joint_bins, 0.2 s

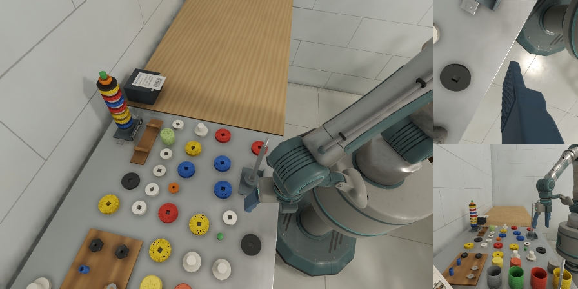R joints -50 17 114 0 59 -66, 304 325 129, -11 -13 -99, -89 -43 15, 72. Torso joints 89. Camera 384 591 714, 21 -51 -83, -90 -44 4

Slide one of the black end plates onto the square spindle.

138 115 159 197 77 64 205 128
